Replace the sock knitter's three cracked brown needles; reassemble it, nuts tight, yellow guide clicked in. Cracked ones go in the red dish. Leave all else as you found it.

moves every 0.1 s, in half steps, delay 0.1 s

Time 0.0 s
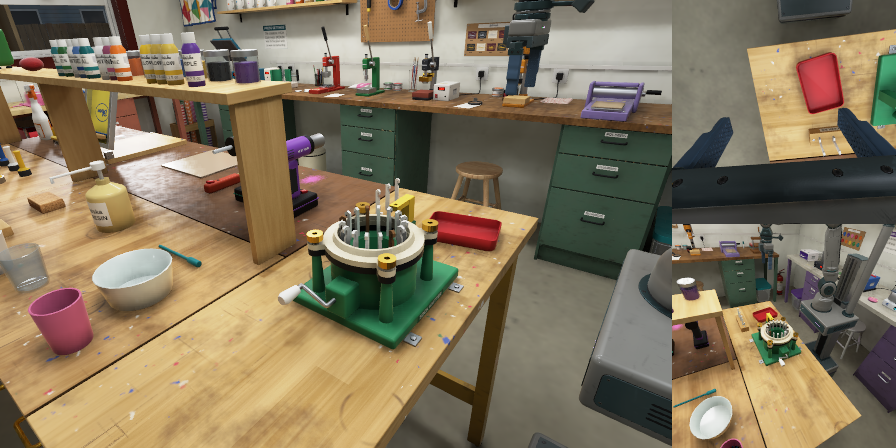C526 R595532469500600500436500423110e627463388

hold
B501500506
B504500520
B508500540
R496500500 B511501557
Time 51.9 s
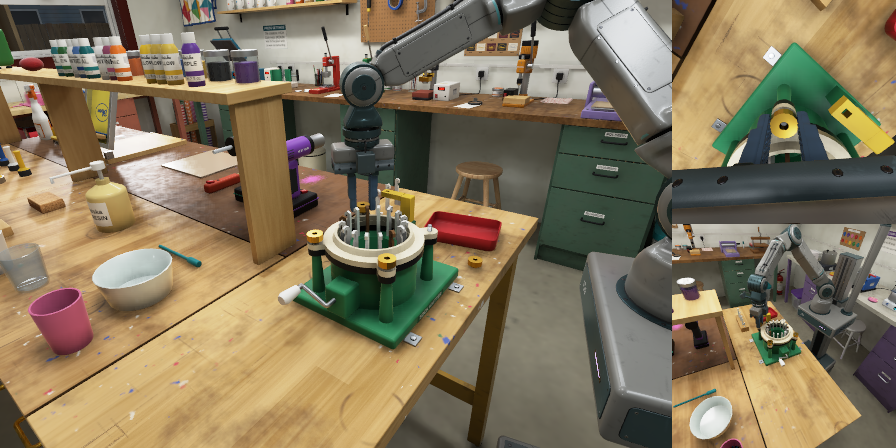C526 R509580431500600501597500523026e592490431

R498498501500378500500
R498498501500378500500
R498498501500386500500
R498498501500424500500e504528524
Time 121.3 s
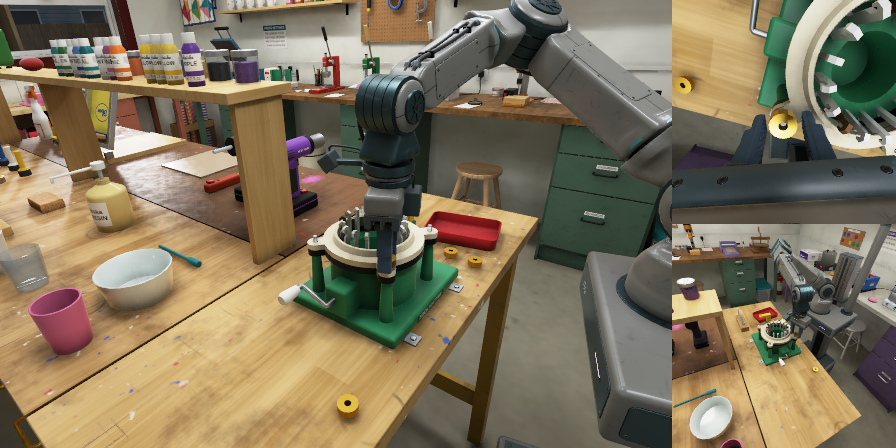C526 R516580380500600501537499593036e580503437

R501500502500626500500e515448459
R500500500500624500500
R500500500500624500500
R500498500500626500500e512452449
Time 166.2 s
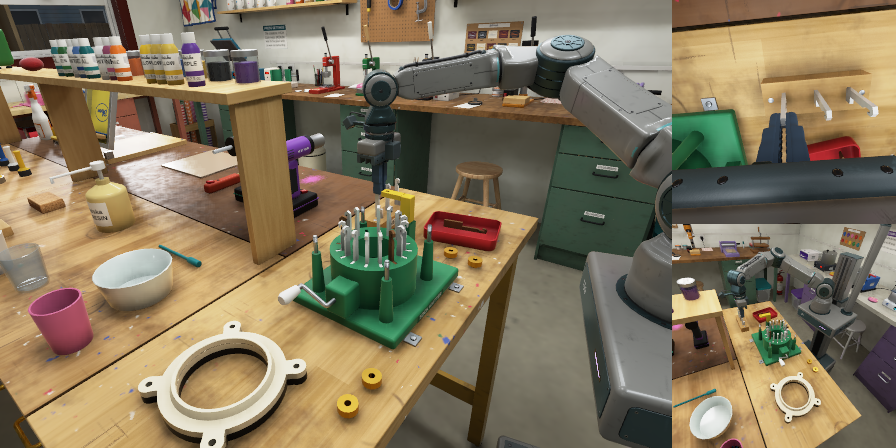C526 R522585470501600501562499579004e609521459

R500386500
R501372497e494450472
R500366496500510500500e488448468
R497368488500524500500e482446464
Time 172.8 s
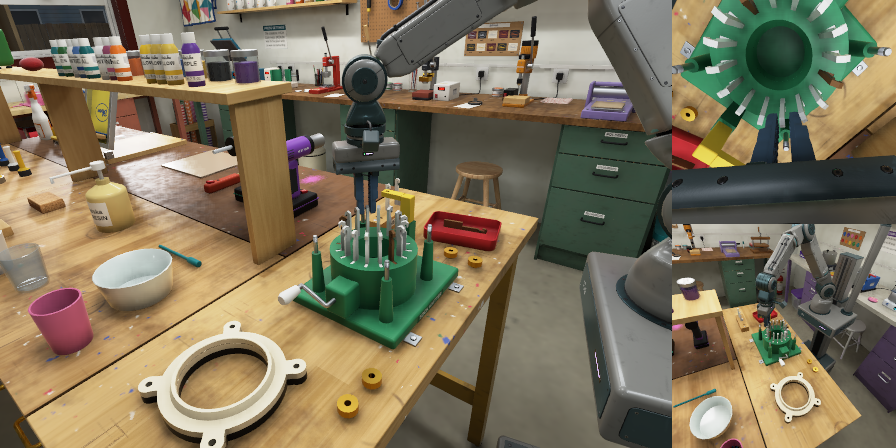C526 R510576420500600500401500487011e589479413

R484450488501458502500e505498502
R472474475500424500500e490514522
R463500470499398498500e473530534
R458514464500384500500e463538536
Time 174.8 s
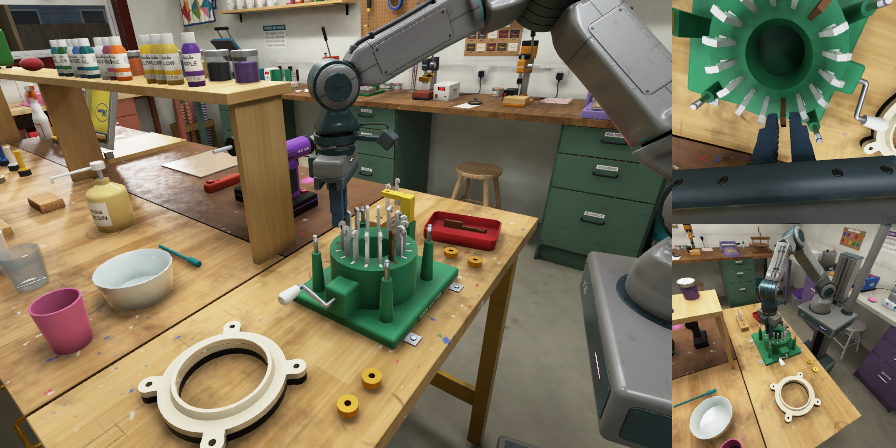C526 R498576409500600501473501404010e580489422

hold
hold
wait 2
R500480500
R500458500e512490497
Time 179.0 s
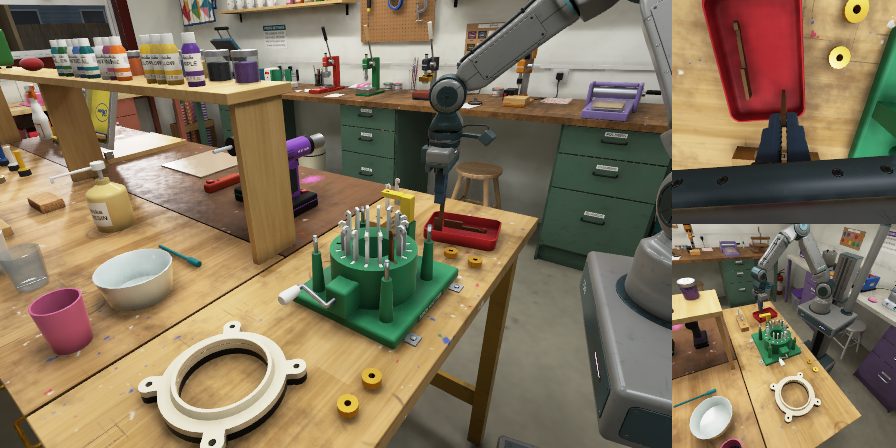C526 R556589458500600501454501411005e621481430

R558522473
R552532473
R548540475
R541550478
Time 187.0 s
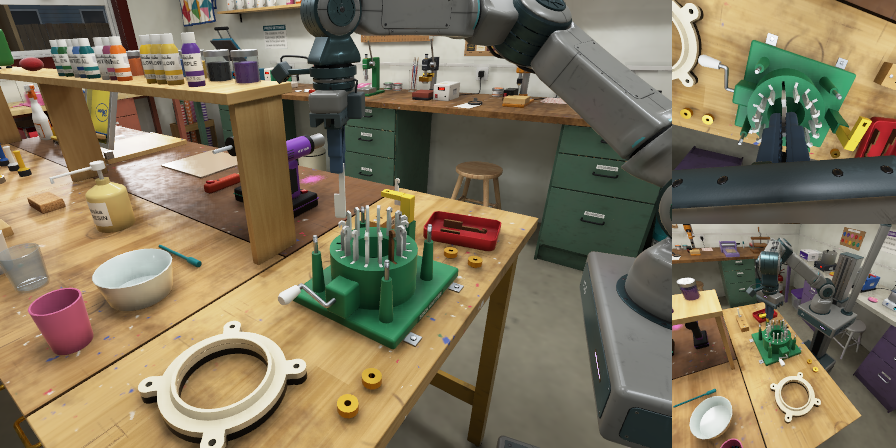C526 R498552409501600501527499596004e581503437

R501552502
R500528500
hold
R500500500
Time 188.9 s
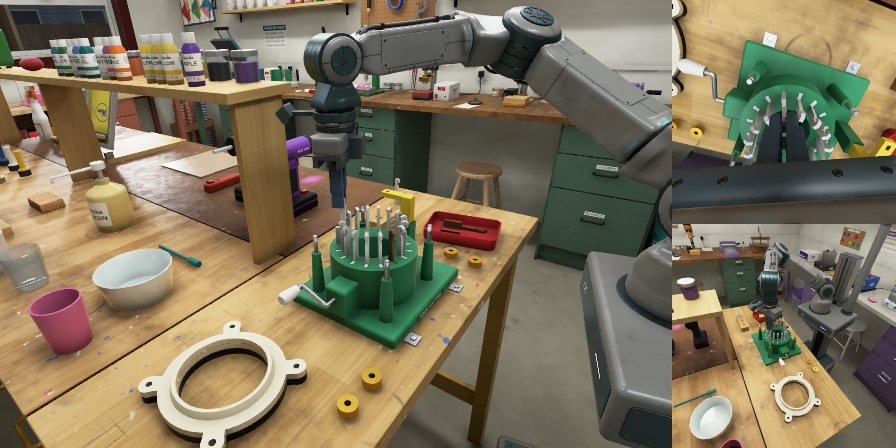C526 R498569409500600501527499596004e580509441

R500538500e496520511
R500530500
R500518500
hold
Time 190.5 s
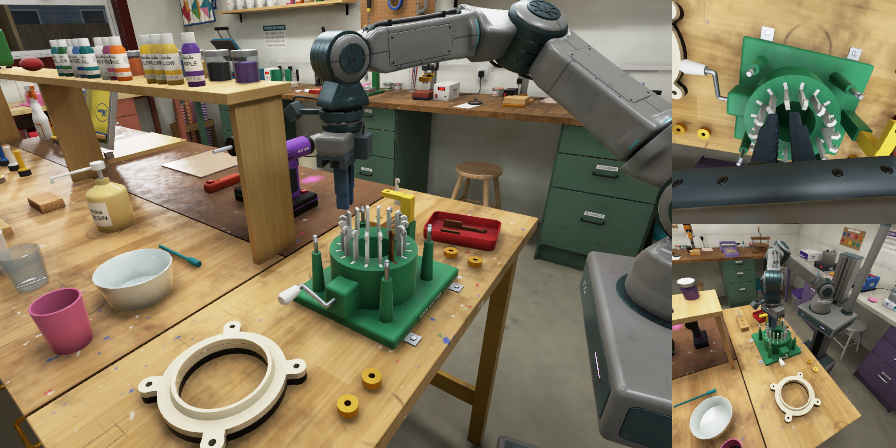C526 R502566406500600501541499591011e583505440

R584500437500586500500e558430468
R563516450500566500500
R535530471499538498500
R515532489497516499500
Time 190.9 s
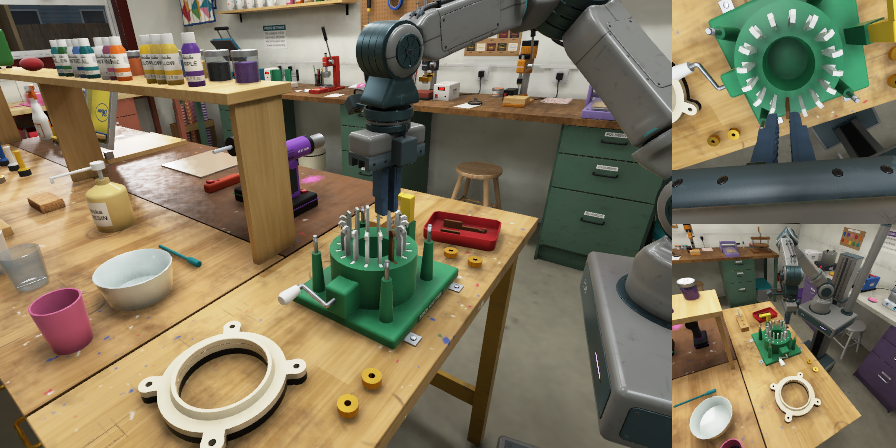C526 R517565395500600501581499559011e594492435

hold
hold
R500500500500500500500
hold
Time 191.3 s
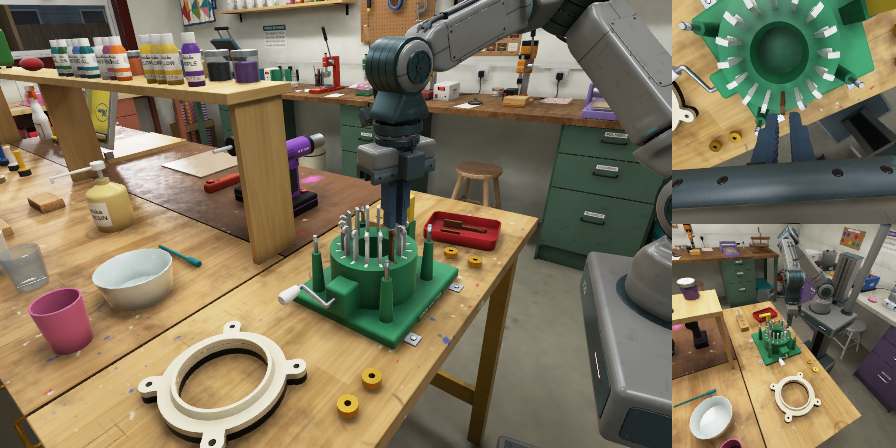C526 R520570392500600500587500549011e595492435

R500504500
R500512500
R498524501
R498532501
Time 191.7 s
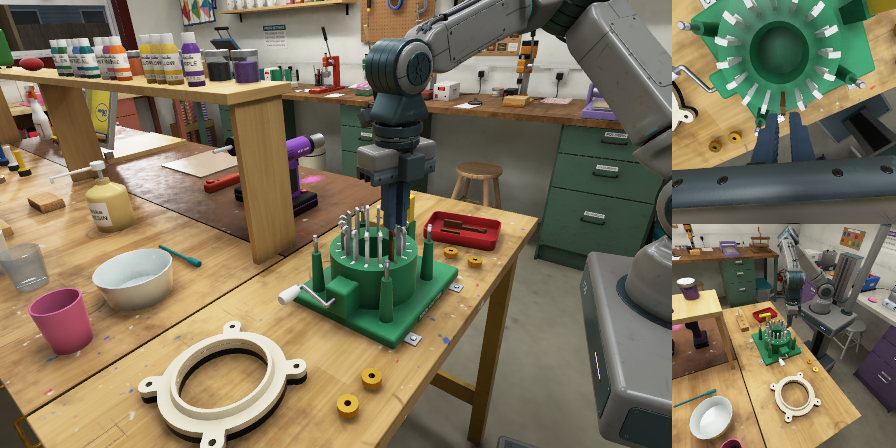C526 R520571392500600500587500549011e594492435

R500532500
R502522499
hold
hold
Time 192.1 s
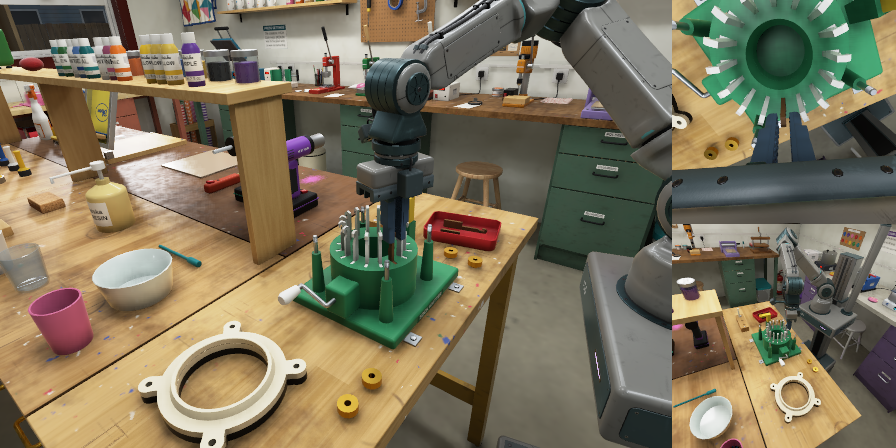C526 R520577393500600500587499549011e593494435

R500500500500500500489
hold
hold
hold
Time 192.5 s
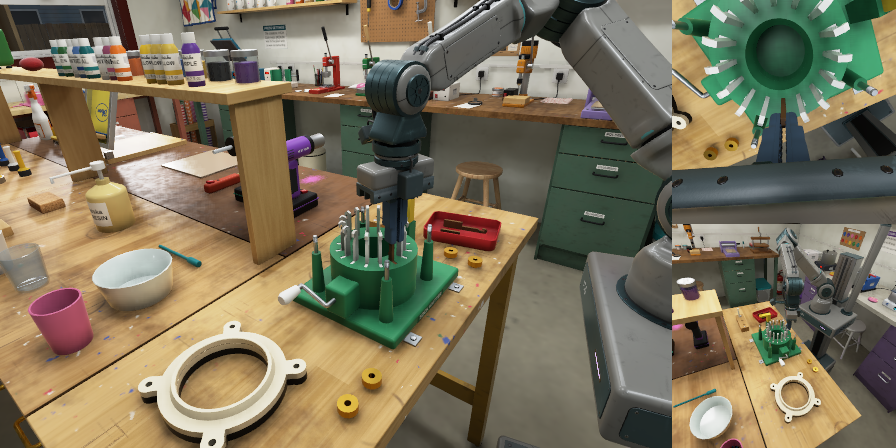C526 R520577392500600501587500549004e593494435

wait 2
R500480500
R500460500
R500440500e516484493
R500428500e518482490
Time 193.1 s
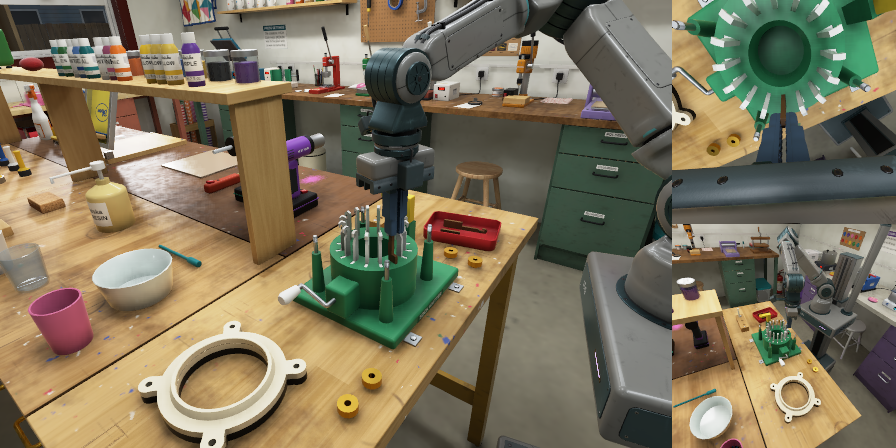C526 R520572392500600500587500549004e594492435

R500408500e521476484
R500390500e523470479
R501378502e522470475
R504376505e520472476
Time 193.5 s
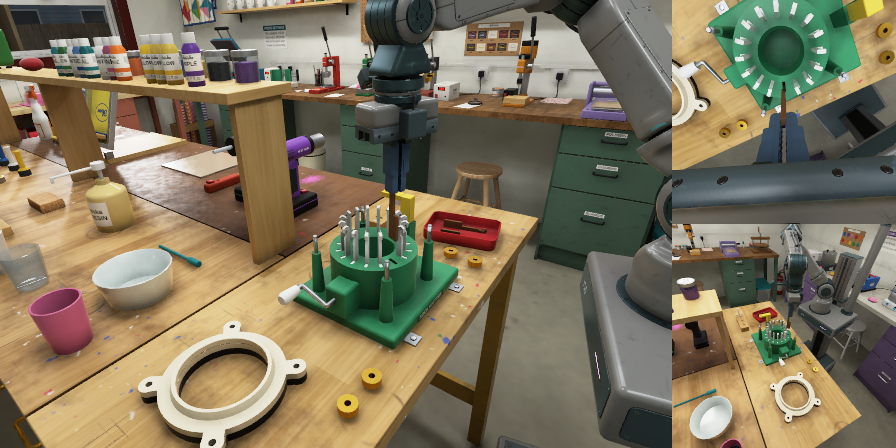C526 R520555392500600500587500549004e598488432

R519388518502494499500e530478485
R539410535502490499500
R563458560500484500500
R579506575499480498500
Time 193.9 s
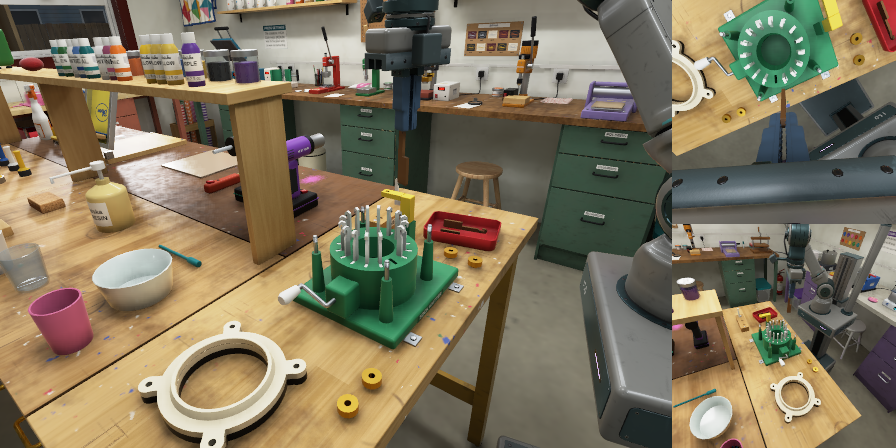C526 R525531397500600501585500553004e605483429

R584544581499478498500
R580560578500478500500
R581566576500478500500
R582564578502478499500
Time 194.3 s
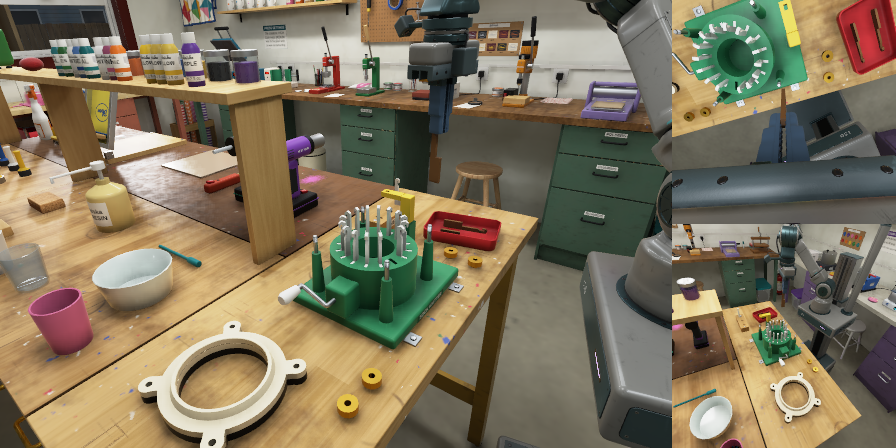C526 R541540413500600501575500566004e622489439

R581564576501478497500
R579564577499478498500e586574541
R579564577500478500500e590578535
R581564576500480500500e592578525
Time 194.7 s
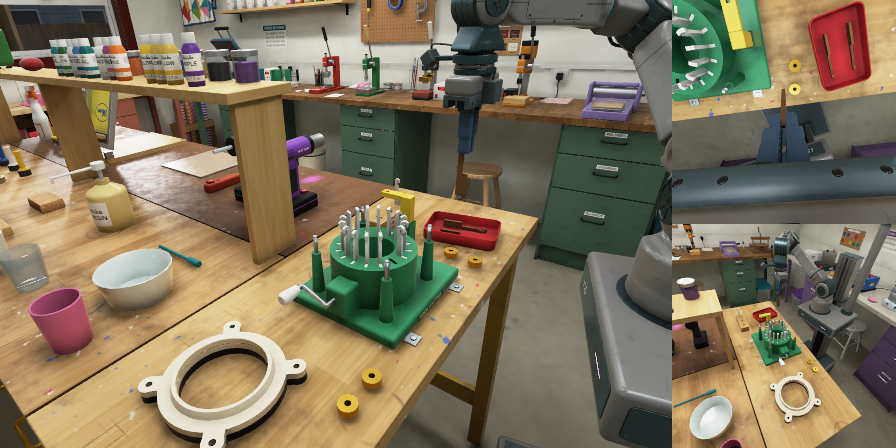C526 R558553428501600500564499577004e640502449

R580564574502480499500
R579566575502478499500
R576568574500480500500
R569570564500482500500
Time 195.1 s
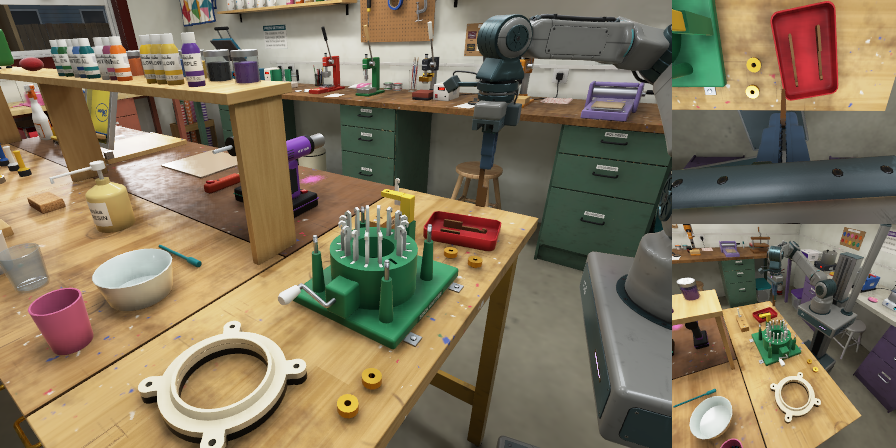C526 R574567443500600500552499586004e659518452

R544562542500488500500
R521550519
R505530507501498497500
hold
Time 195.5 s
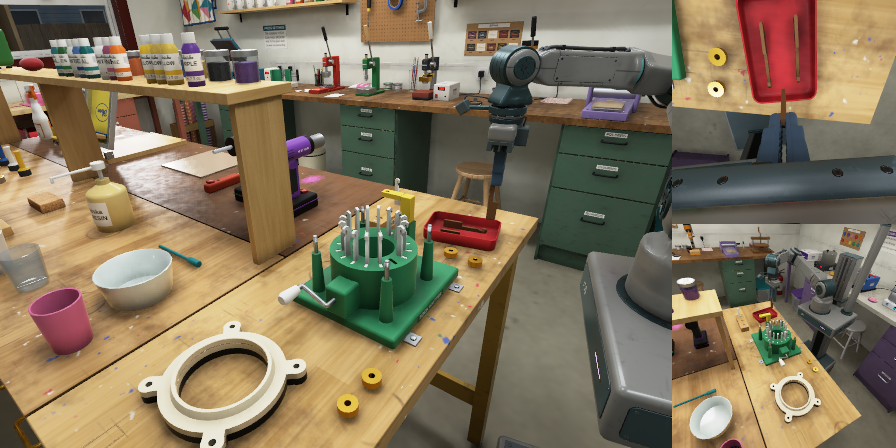C526 R582578451500600500546500589004e670530452

hold
hold
hold
R497512499500500500509
R496526500e497518508
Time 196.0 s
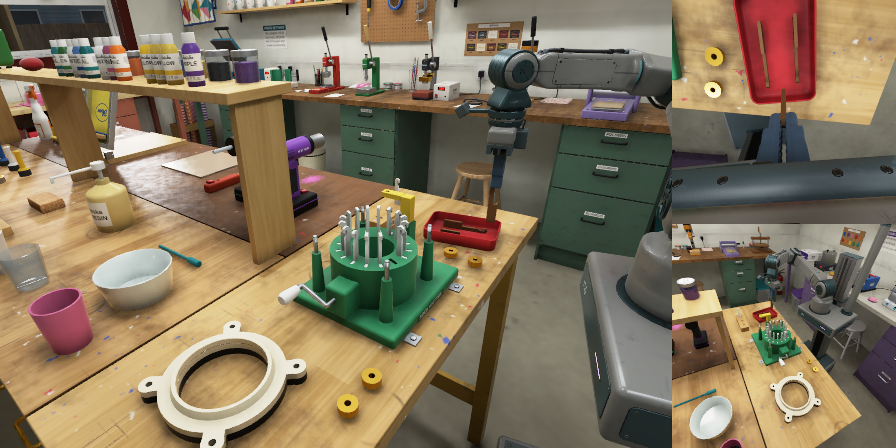C526 R582579451501600500545499589004e670530452

R494540501e500528511
R494544501
R496540500
R495528502
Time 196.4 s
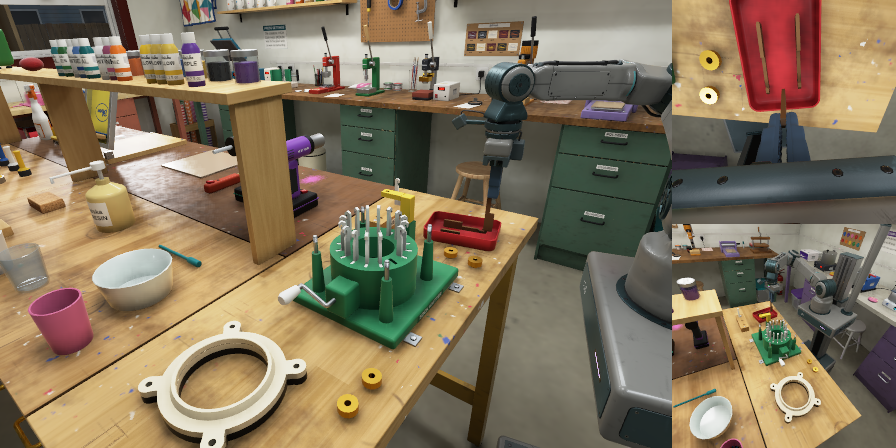C526 R581586451501600500545499589005e669534454

R479516511
R460510519
R446512526e450510526
R445522529501500502500
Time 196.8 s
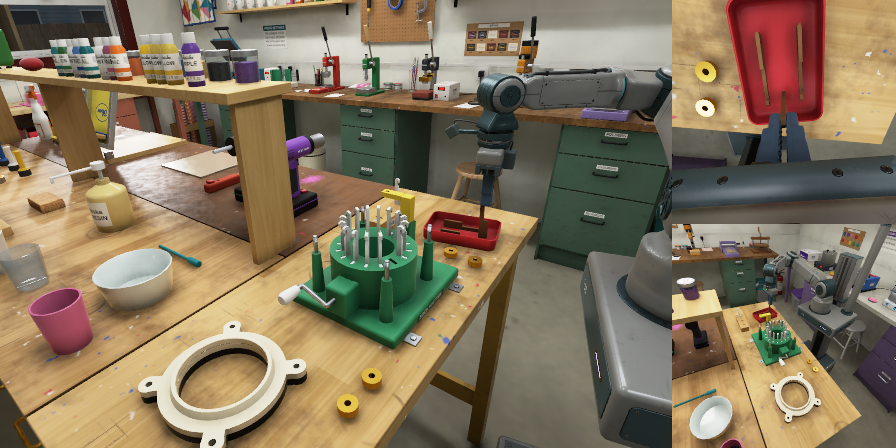C526 R577590453501600500545499589005e665536456

R448532527
R453542523
R459550520
R466556517e468536516
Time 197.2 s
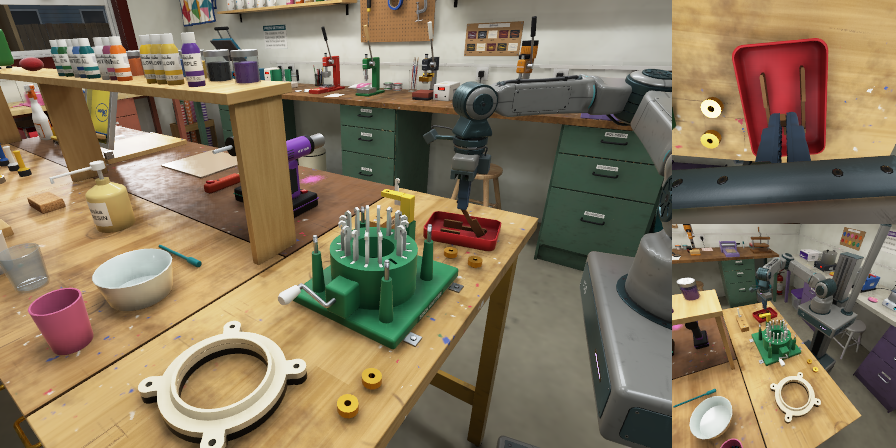C526 R567595459501600501545499589005e655538461

R477556512e475540513
R484552509
R492538506
R496524502
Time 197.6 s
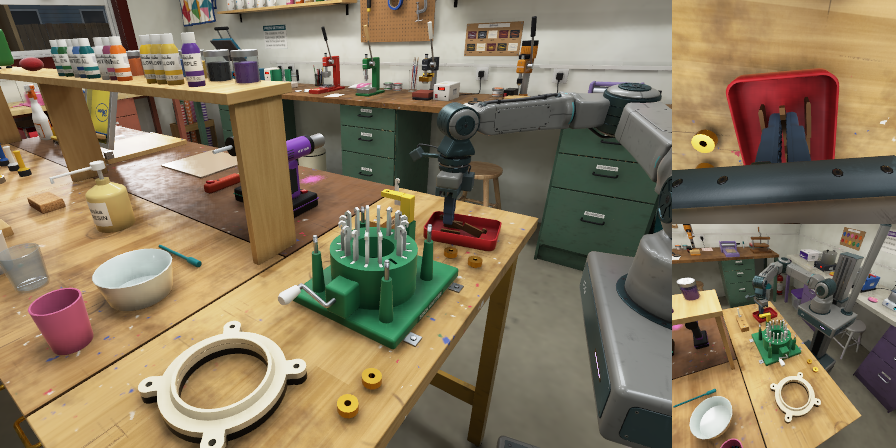C526 R561606462501600500545499589005e649545463

hold
hold
hold
R500500500500500500510
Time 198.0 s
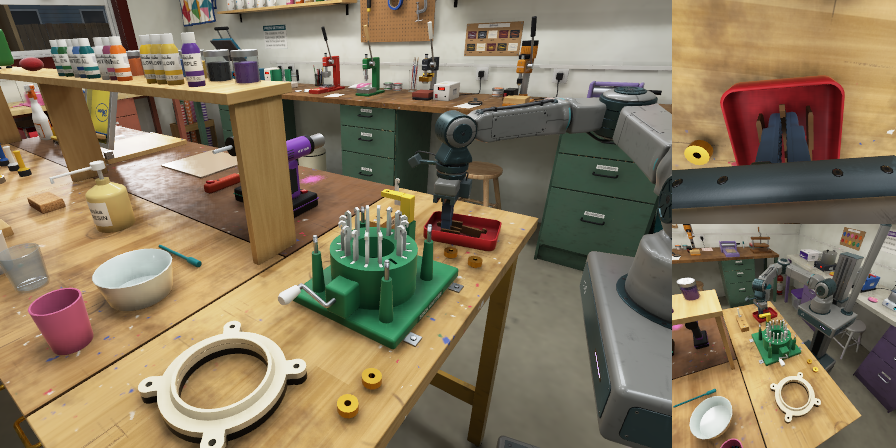C526 R561609462501600501545499589005e649546464

R500500500500500500508
hold
hold
R500498500
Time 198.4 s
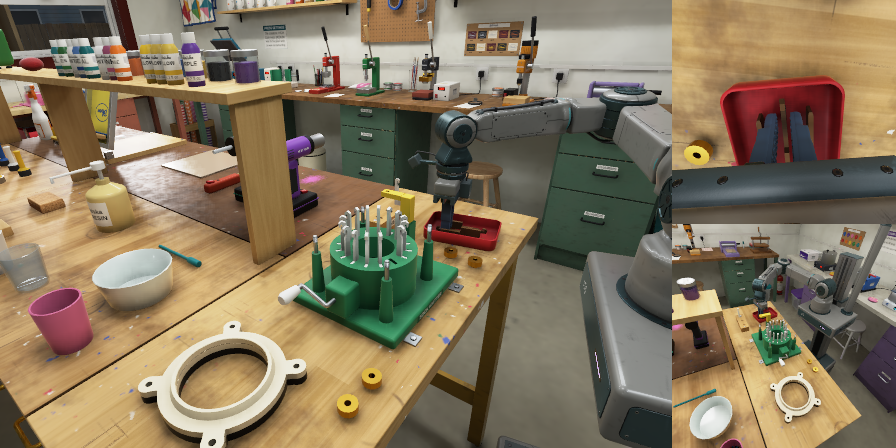C526 R561609462501600501545499589013e649546464

R498482501
R498460501
R491434508500502500500e492466497
R480418520500504500503e478464499
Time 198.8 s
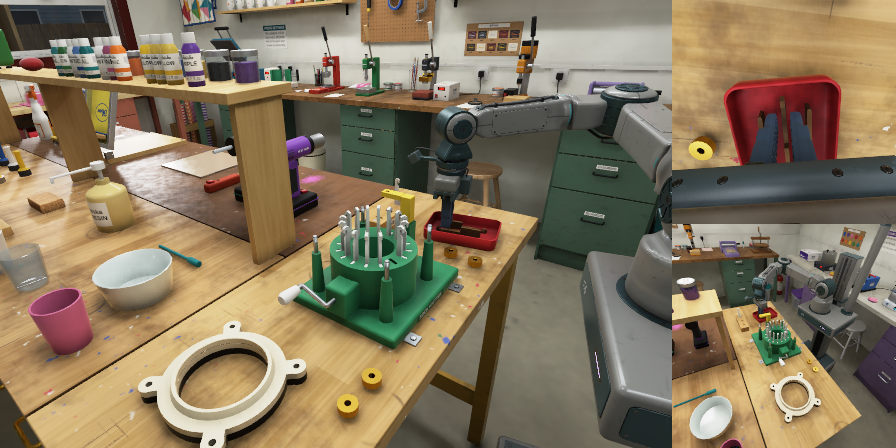C526 R561605462501600501545499589013e649544463

R456420545500510500500e453464503
R437428565500514500500e433464506
R423434578500516500500e417470506
R423436578500516500504e409472503
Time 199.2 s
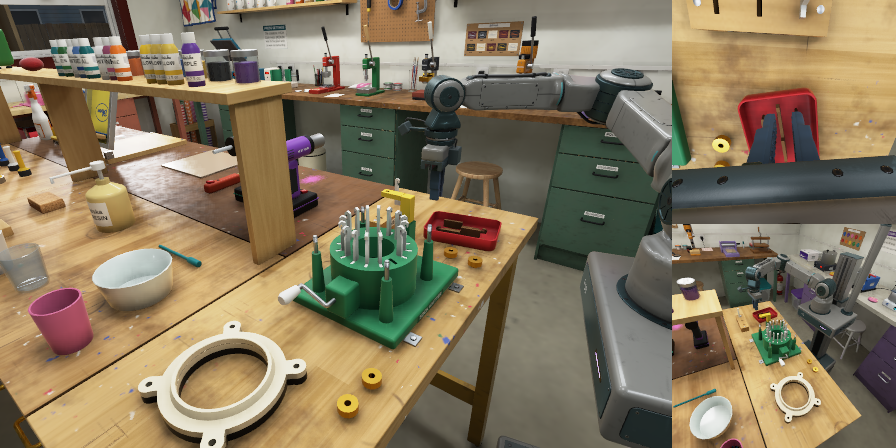C526 R553590470501600501551499586016e641537464

R429446572500516500500e412478499
R438462562500514500500e422486497
R459494542502510499500
R479520522
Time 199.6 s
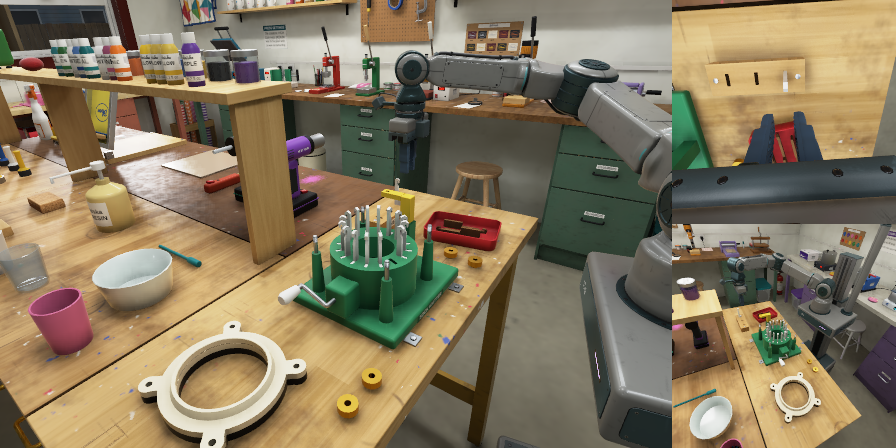C526 R538578484500600499560500580020e623532464

R494524507
hold
R500502500
hold
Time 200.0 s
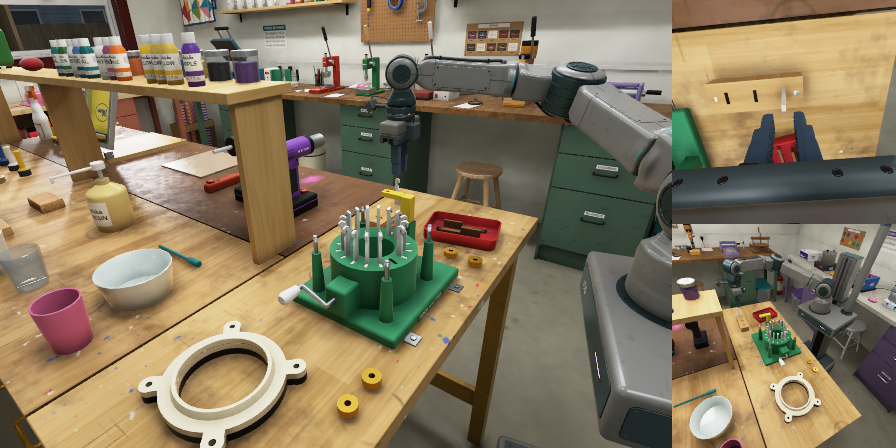C526 R535581487501600500561499579020e620533464

hold
hold
R500516500
R500532500
R500542500
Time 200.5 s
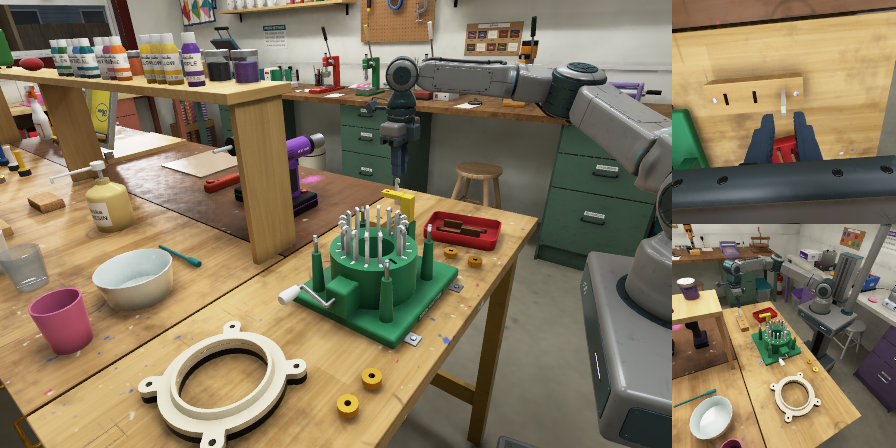C526 R536582487501600501561499579020e620534464

R500536500e502524505
R500522500
hold
hold
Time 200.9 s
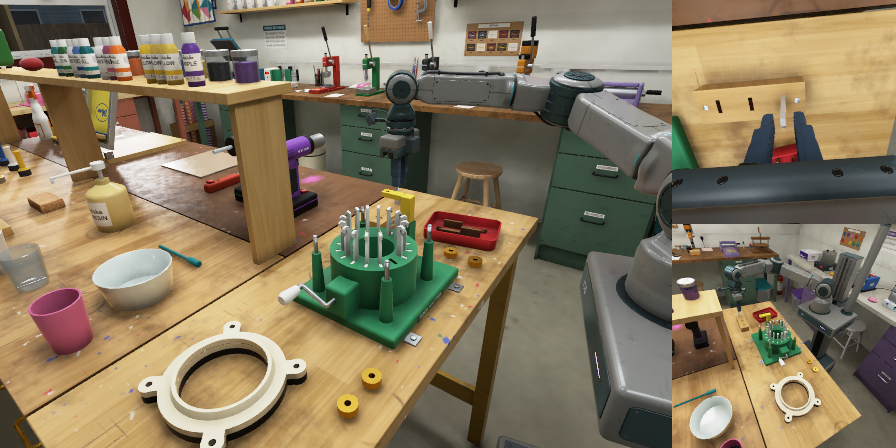C526 R536589487501600501561499579020e620538465

R501498497500500500480
hold
R500500500
hold
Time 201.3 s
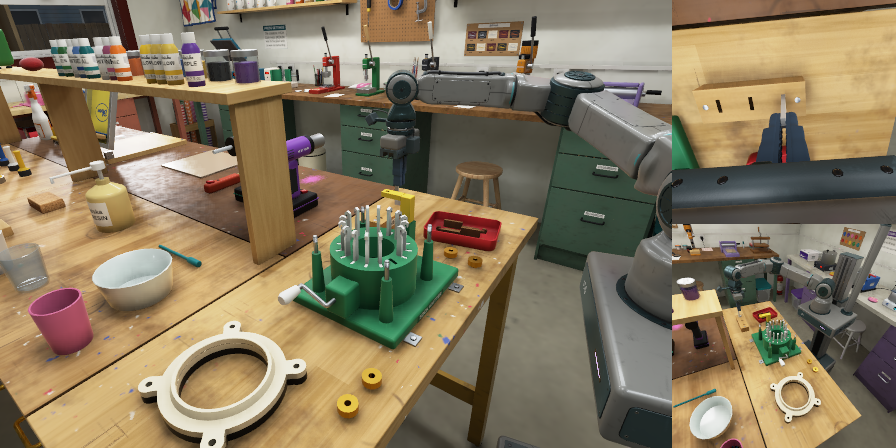C526 R536589487501600501561499579004e621538465

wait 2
R500480500
R499456498
R500426496
R499410487500502500500e493456488
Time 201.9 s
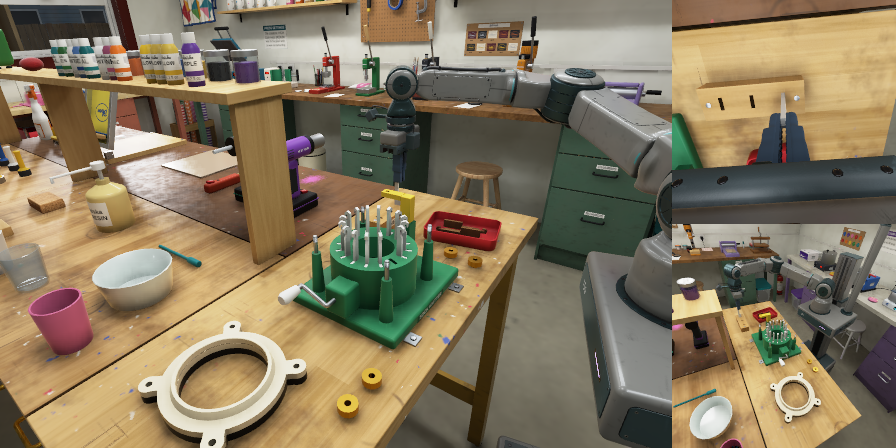C526 R536585487501600500561499579004e620536465

R494396467500504500500e489450485
R490392441500506500500e493440479
R485398417500510500500e494414467
R483410401500512500500
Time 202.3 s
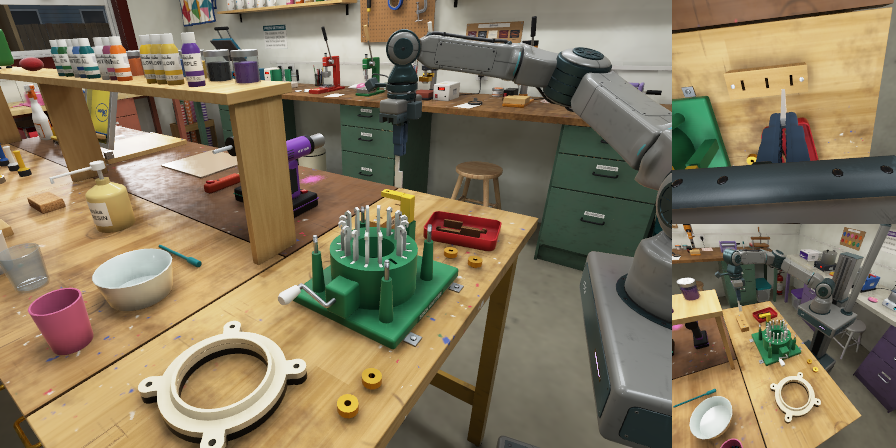C526 R535566481501600501563499577004e619525462

R482416394500512500500e491420460
R482418394498512501500e490418452
R483418396498512501500
R484418393500512500500
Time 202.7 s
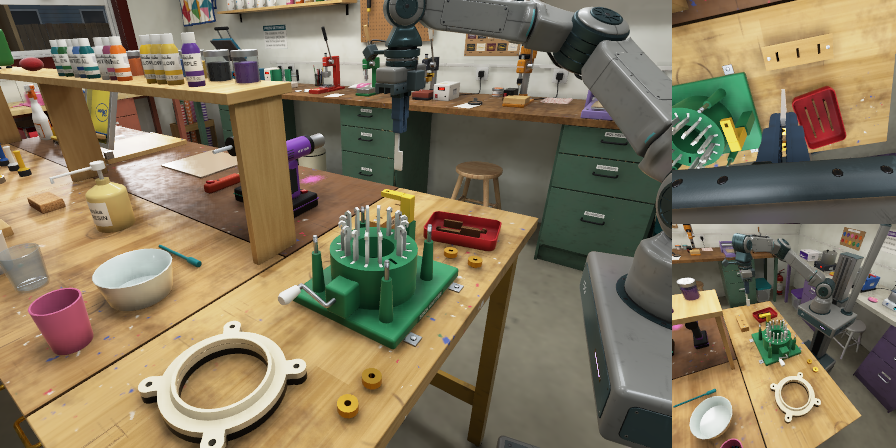C526 R531548461500600501570499572004e617508453

R482418394499512498500
R482418394499514498500e477434442
R483418396498514501500e479428433
R485418395500512500500
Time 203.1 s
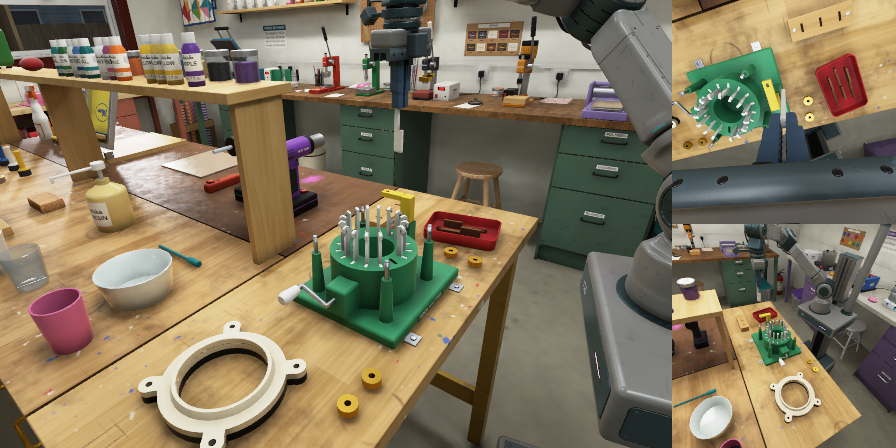C526 R527531439501600501576499565004e613494443

R483418396500512500500
R480418395500512500500
R482420394498512501500e470450421
R484428393500512500500e472452416
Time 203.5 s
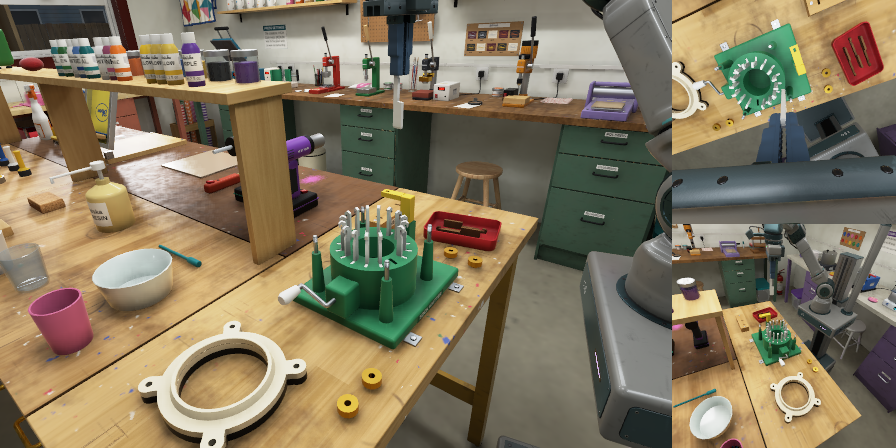C526 R524515418500600501581499558004e607482429

R483458396500512500500
R483498407500512500500
R489550435
R495586463498504501500
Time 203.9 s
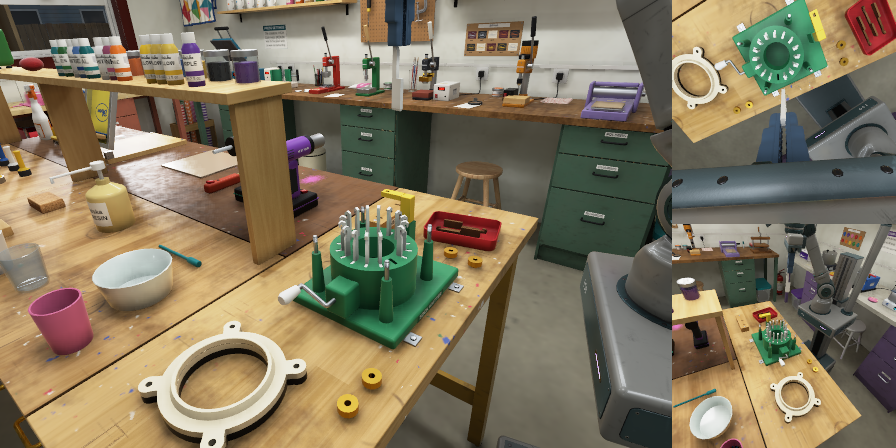C526 R520506397500600501586499551004e602475415

R499608487
R499610498
R500610500
R500608500
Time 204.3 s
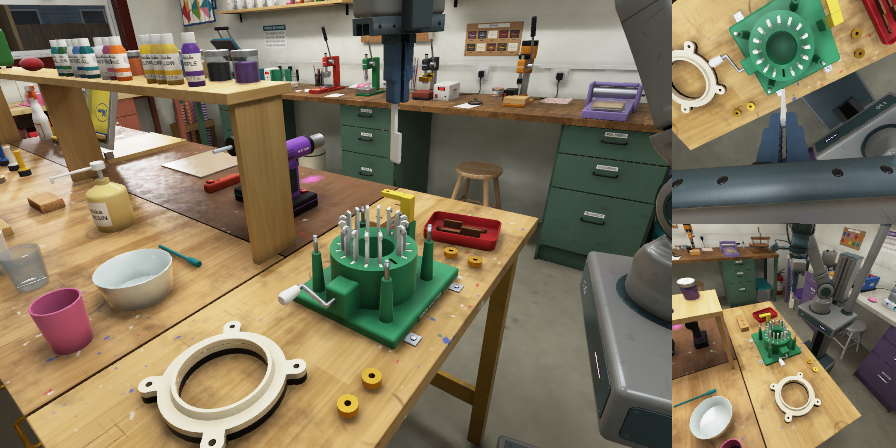C526 R520526392500600501587499550004e603476418

R500608500
R500608500e486522528
R500598500e483522525
R500584500e483520521
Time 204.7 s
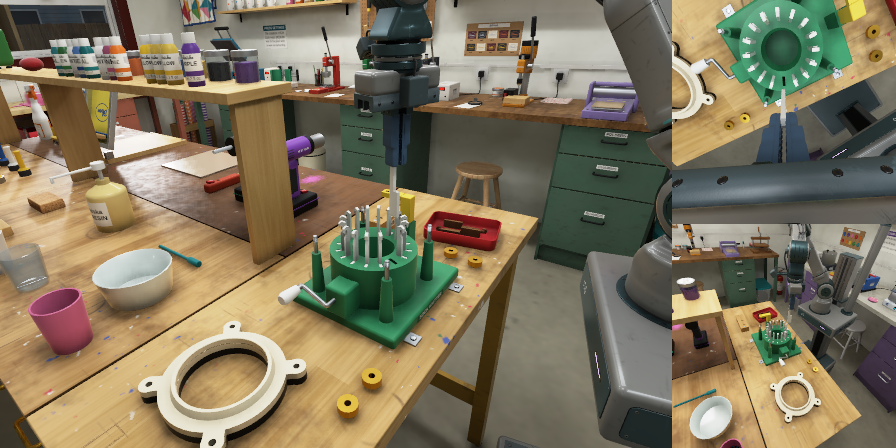C526 R520545392500600501587499550004e602479423

R501566502e484516514
R500552500e487512510
R500528500e492506506
hold
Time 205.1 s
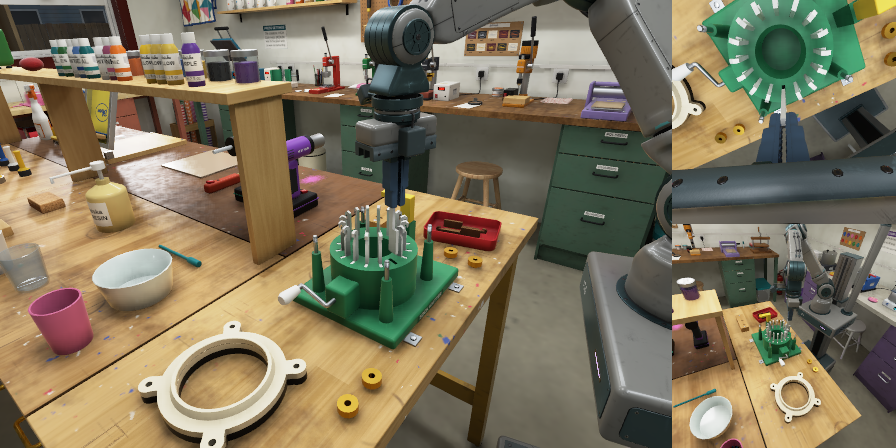C526 R520562392500600501587500550004e598483426

hold
hold
R500500500
R500502500
R501504502
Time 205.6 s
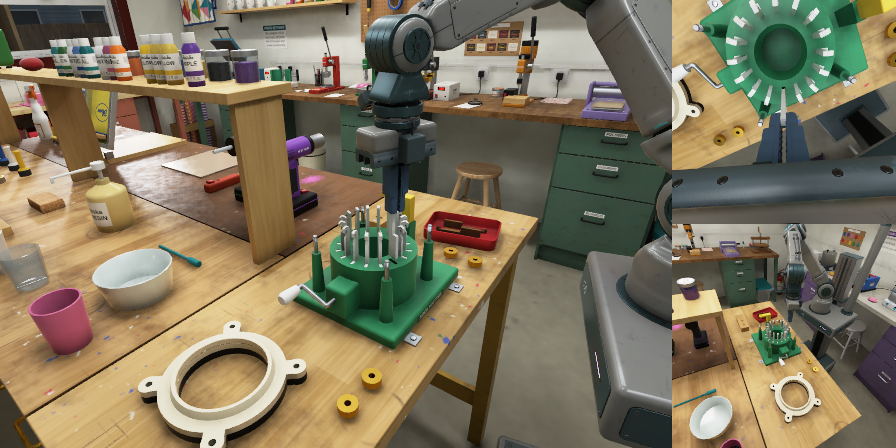C526 R520564392500600501587500550004e598483426

R501508502
R500510500
R500512500
R500512500
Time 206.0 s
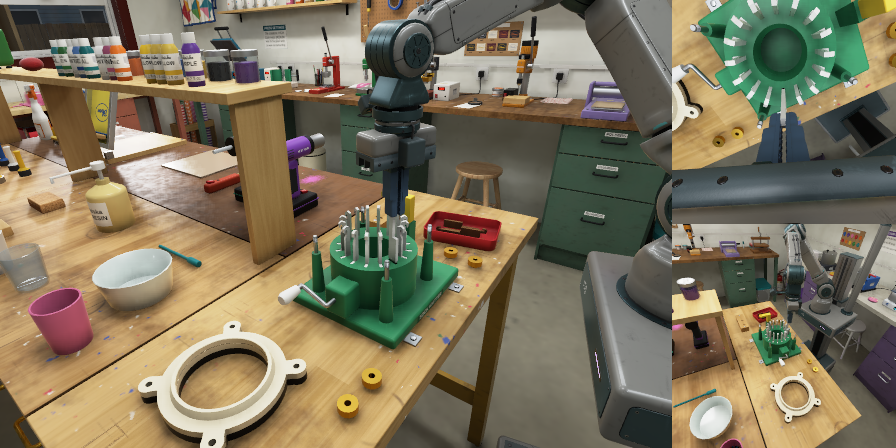C526 R520565392500600501587500550004e598484427

R500510500
R500504500
hold
hold
R500510500
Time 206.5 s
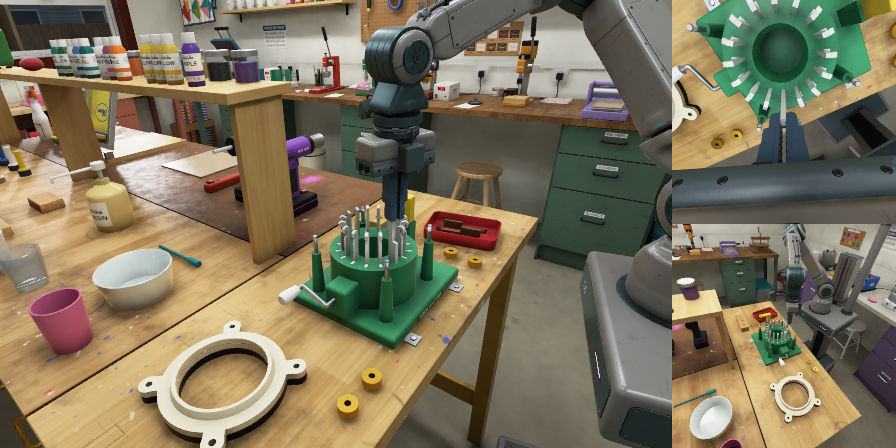C526 R520567393500600501587500550004e597484427

R500524500
R500536500
R500538500
R500536500
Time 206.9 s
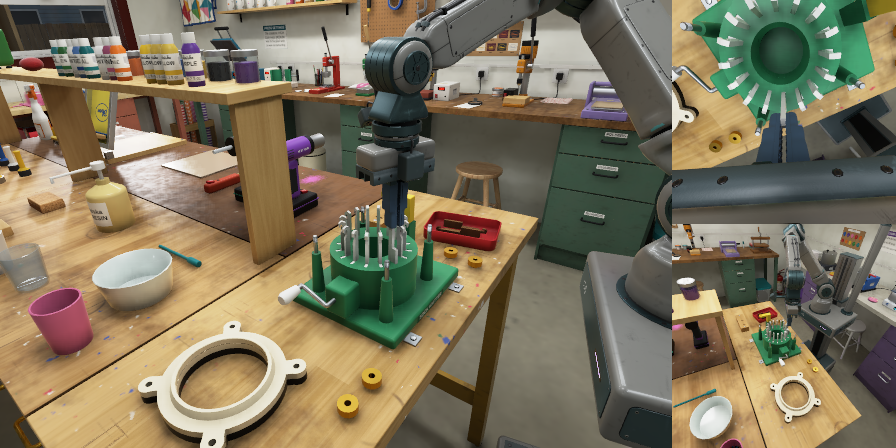C526 R520571393500600501587499550004e596485428

R502530499
R500516500
R500506500
hold
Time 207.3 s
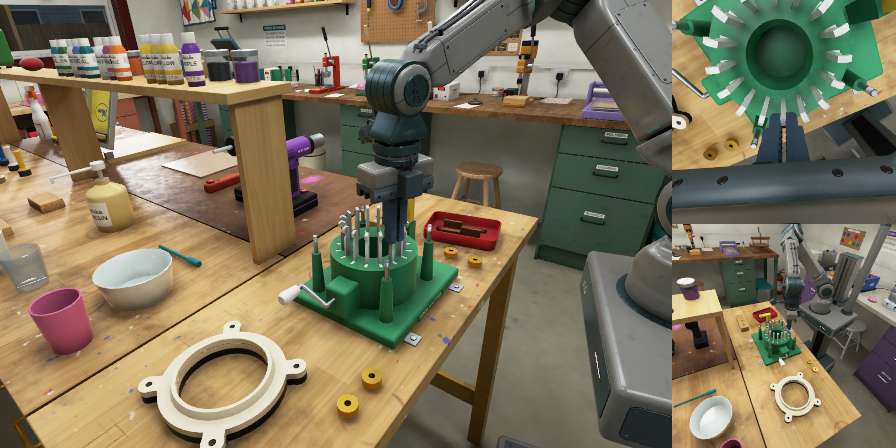C526 R520577393500600501587500550004e594487428

hold
R500502500500500500510
R500502500500500500507
hold
hold
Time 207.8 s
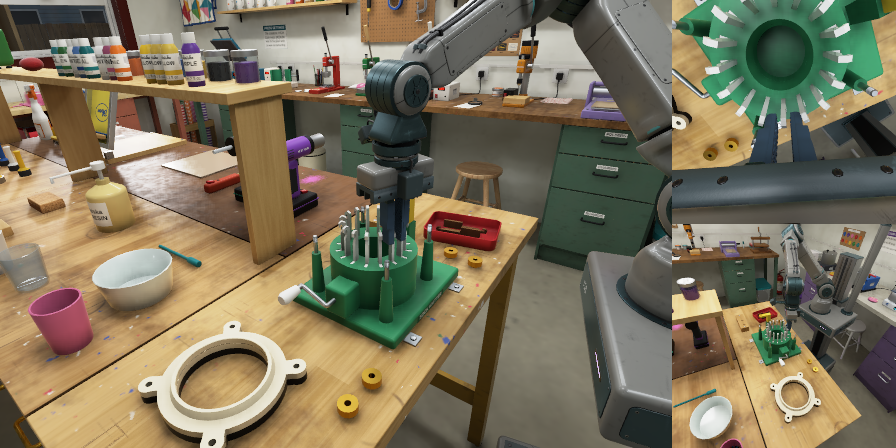C526 R520577393500600501587499550011e593487428

R501488502
R501472502
R495458493500502500500
R482452479500504500500
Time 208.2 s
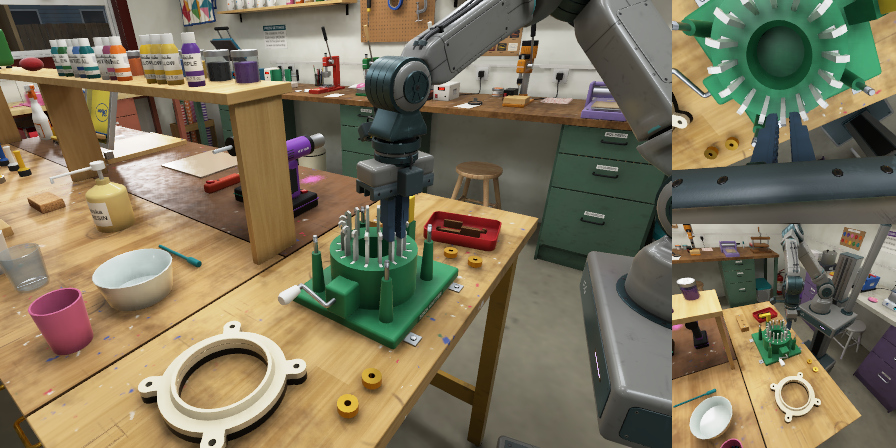C526 R520576393500600501587499550011e594486428

R463470460500506500505e464502478
R440500437500510500500e429516472
R424526422500514500503e403530464
R416534412500516500500e395536454
